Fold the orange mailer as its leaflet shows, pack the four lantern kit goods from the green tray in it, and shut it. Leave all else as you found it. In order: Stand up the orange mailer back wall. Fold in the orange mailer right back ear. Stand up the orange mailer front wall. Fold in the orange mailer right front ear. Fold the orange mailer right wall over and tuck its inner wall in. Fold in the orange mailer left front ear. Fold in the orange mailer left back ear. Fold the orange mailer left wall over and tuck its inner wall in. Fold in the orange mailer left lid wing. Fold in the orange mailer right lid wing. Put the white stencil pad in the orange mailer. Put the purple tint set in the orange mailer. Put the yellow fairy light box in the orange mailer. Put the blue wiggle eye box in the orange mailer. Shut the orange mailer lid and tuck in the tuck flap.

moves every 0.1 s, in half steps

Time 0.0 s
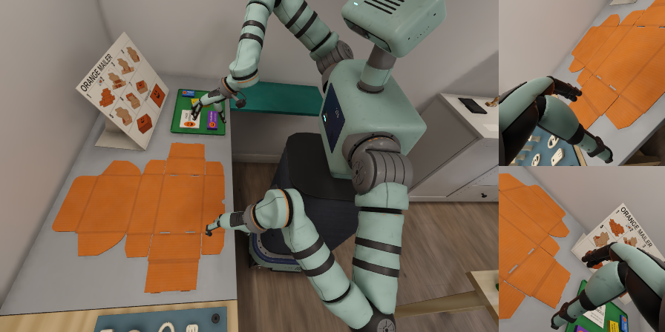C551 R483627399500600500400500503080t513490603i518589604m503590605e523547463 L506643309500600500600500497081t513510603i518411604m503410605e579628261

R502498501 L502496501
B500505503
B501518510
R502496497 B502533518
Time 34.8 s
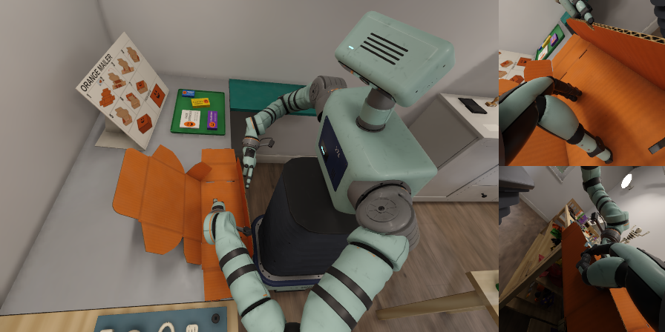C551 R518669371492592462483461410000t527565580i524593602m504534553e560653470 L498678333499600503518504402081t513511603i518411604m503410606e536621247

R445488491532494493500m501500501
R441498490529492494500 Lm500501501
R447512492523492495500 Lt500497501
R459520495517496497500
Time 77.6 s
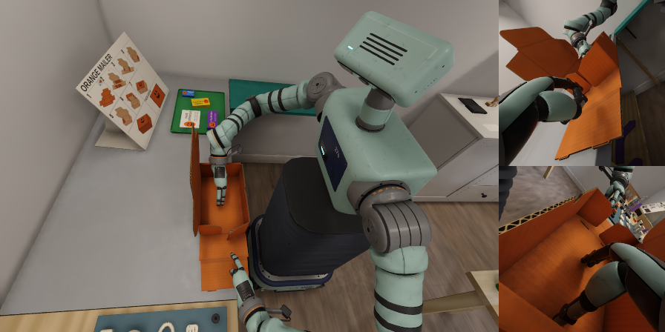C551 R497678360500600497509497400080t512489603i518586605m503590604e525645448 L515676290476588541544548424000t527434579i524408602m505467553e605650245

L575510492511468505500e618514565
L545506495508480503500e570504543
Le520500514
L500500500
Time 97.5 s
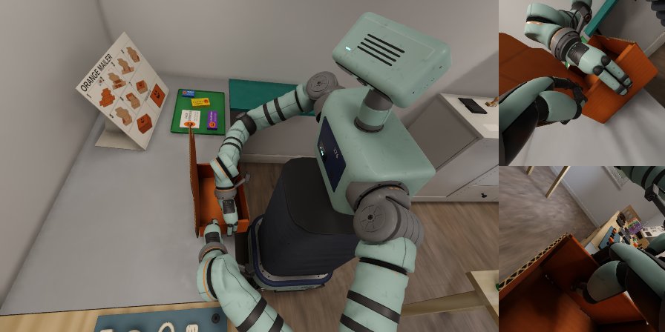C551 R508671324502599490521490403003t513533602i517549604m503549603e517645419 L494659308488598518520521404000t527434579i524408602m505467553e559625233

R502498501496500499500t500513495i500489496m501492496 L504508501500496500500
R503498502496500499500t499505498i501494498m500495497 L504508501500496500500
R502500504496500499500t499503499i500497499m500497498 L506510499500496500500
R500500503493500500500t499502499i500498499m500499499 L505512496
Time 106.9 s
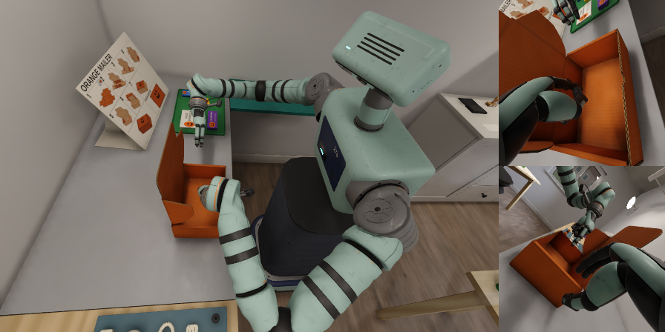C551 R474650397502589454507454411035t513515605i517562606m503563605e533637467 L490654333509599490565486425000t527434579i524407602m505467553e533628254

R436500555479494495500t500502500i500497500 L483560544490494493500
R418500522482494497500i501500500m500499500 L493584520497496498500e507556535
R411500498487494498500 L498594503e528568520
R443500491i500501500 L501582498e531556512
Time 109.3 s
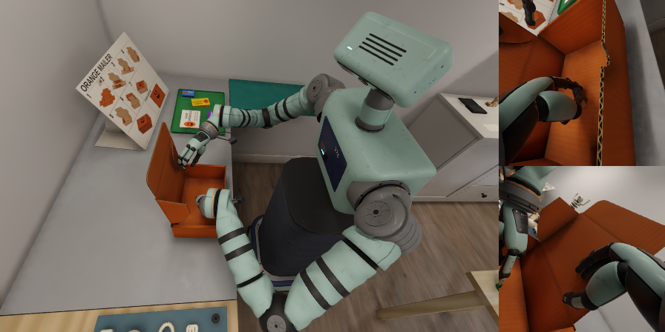C551 R469649366467582453452443434033t513516605i518562605m504562606e540659448 L487677337509599490567487427000t527434579i524406601m505467553e536642262

Rm500502500
R502498504500498500500t500498500i500502500m500505500 Li502505502
R522498518500486500500t500492500i500508500m500512499
R539500535500474500500t500486500i500513500m500519499 Li502506502
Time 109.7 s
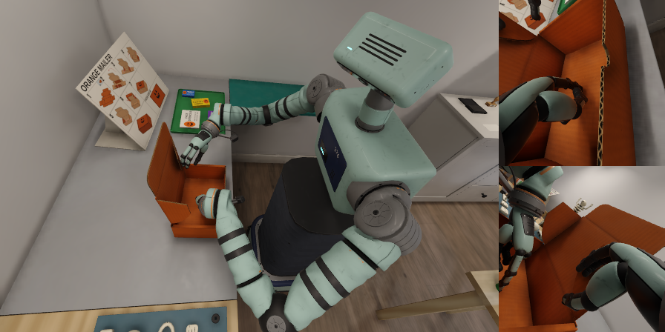C551 R473649368470582451457443430043t513512605i518567605m504570605e541658452 L487677337509599490567487427000t527434579i524406602m505467553e536642262

R533500543500466500500t500483500i500517500m499523498
R518500547501464498500t500482499i500518499m499526496e498462548
R501500554501464498500t500482497i500517497m499527493e492468531
R497498559501466498500t500483494i500515494m500525489 L504506498i502506502
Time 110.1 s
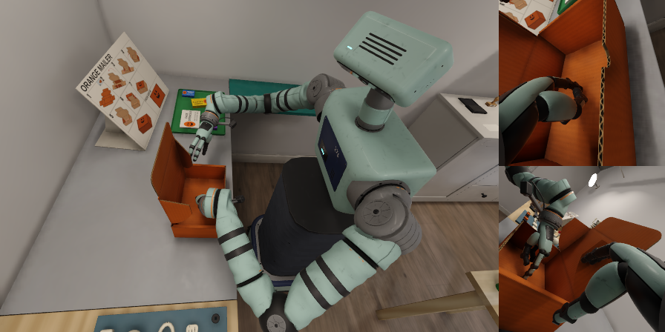C551 R476650380484582446477443421080t513491603i518589604m503601601e542650463 L487677337509599490567486427000t527434579i524407602m505467553e536642262

R514492559508488496500m500517490 L505468496
R535490554517512493500t500494497i500506497m500508494 L506424495
R538492554520524492500m500495502 L509398491i499499500
R524498552519528491500m500487507 L513398485500504497500i498496499
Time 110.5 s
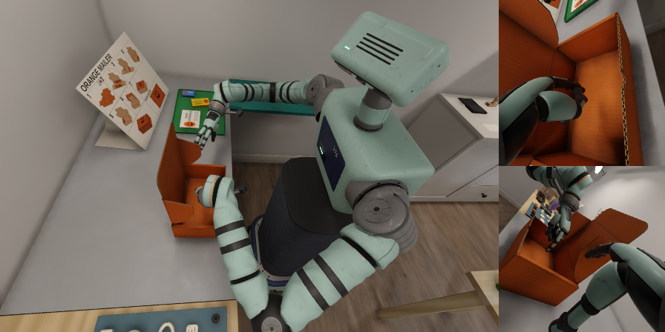C551 R482649393483589457467454418080t513482599i518597600m503609595e548642474 L488661336511599488566484427000t527434579i526411603m505467553e531633260

R502506553515530489500m500487507 L515422472508508503500
R482514553511532488500m500491504 L516450460514512508500i499497499e533496457
R473516552508534489500m500496502 L519474450519516511500
R469516554510534490500 L522488445524520515500
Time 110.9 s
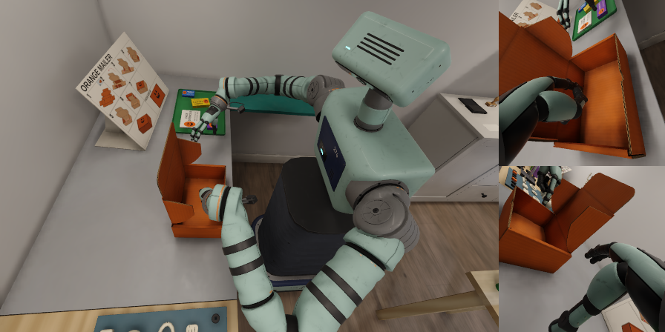C551 R478653405483593469443465426080t513482600i518597600m503598601e553636481 L492651327503600499559497419000t527434579i524408602m505467553e537630251

R471514555510532490500 L523492443526520516500
R473516555510534490500 L523494443526520516500
R471516555510534490500e500496503 L521496443527522514500e585532470
R471516555510534490500 L515498444527522514500e577534481
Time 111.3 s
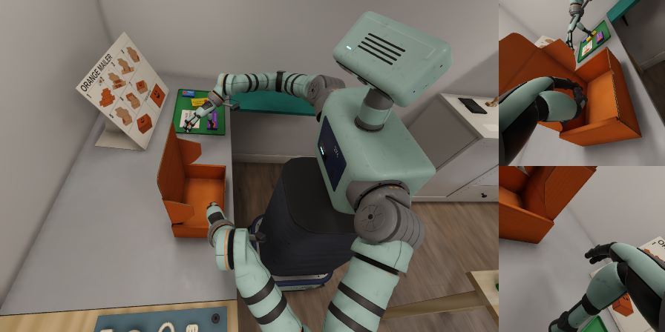C551 R471657418484597480423475441080t513482600i518597600m503598601e554633483 L496650316492598519544521412000t527434579i524408602m505467553e556636241

R471516555508534489500 L507500446528520513500e561530490
R469516554507534490500 L500500448527520510500e544528500
R469516554510534490500 L494500449527522510500
R471516555510532490500 L492500453529522508500
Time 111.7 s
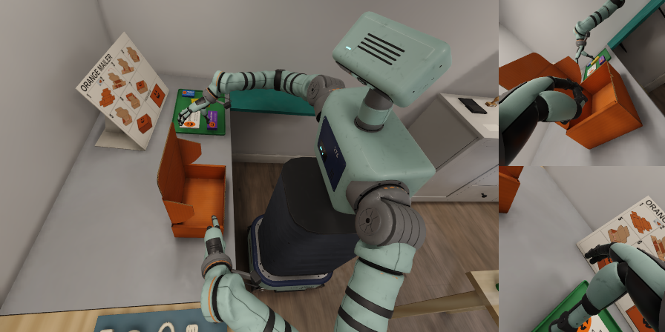C551 R464661431489599489409485462080t513482600i518597600m503598601e552631483 L495650305490591541527542413000t527434579i524408602m505467553e567642240

R471516555510532490500 L489500453527522507500
R471516555510534490500 L489500453527522507500
R471514555510534490500 L489500453529522508500
R472514549509532491500 L490500456527522507500
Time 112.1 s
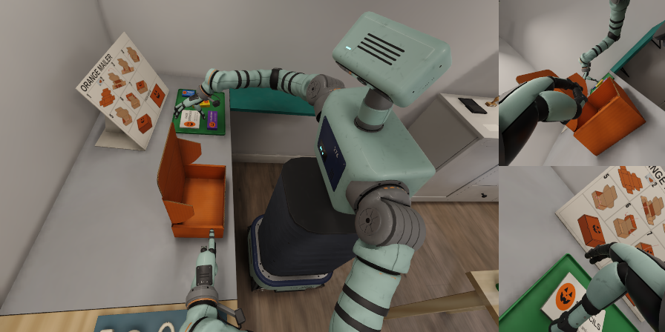C551 R457665444495600498401495486080t513482600i518597600m503598601e548630482 L493650295494579561509561421000t527434579i524408602m505467553e566645242

R484508530506520495500 L494500474517514504500
hold
hold
R503496500
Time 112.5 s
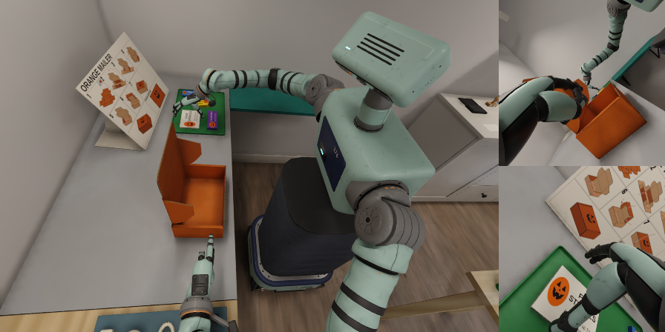C551 R456666446497600500400497492080t513482600i518597600m503598601e547629481 L492650294495576564505565424000t527434579i524408602m505467553e564645243

hold
L501498498
L501498496
R500498497
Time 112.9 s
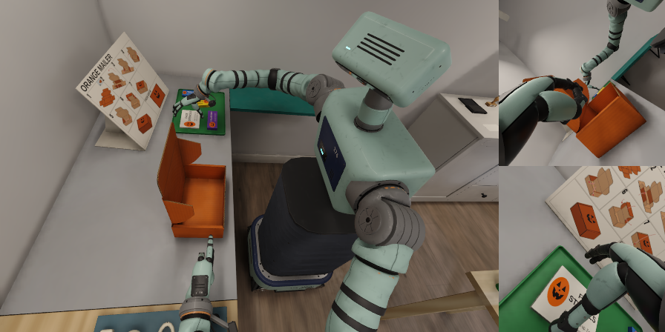C551 R455666446497600500400497491080t513482600i518597600m503598601e547630481 L492651293495576564506564424000t527434579i524408602m505467553e564645243

L501498498
hold
hold
hold
B500491500
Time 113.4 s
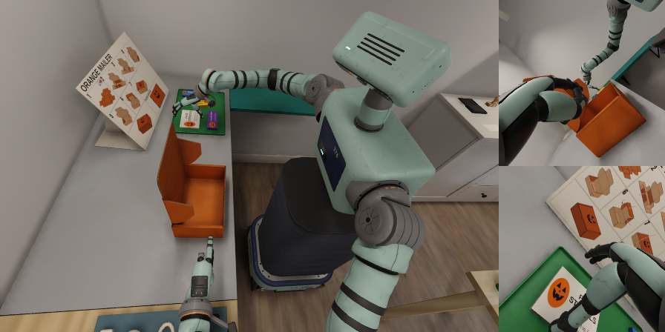C551 R455666446497600500400497491080t513482600i518597600m503598601e546630481 L492651293495576564506565424000t527434579i524408602m505467553e564645243

B500479500
B500473500
B500478500
hold
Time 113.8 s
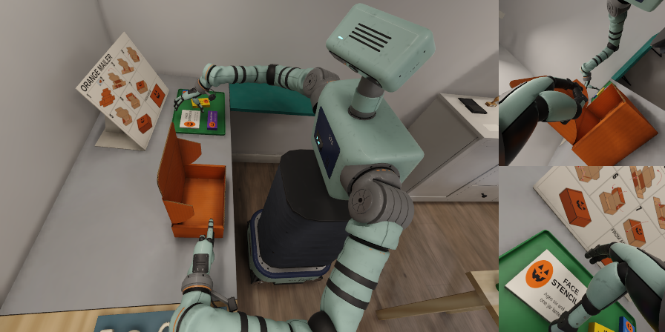C551 R454667458497600499400497492080t513482600i518597600m503598601e546630490 L491650305495577564506564423000t527434579i524408602m505467553e563645253

R503490490
hold
hold
hold
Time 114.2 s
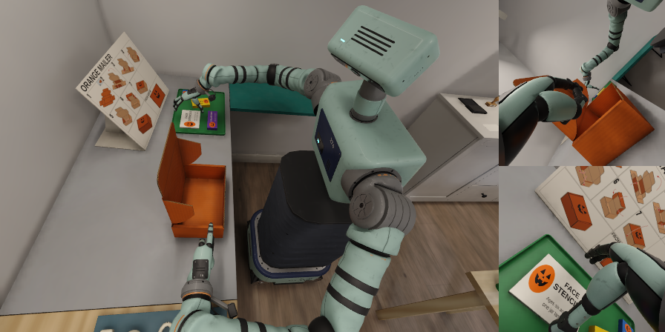C551 R454666455497600500400497491080t513482600i518597600m503598601e545630490 L491651302495576565506565424000t527434579i524408602m505467553e563645253

hold
hold
hold
hold
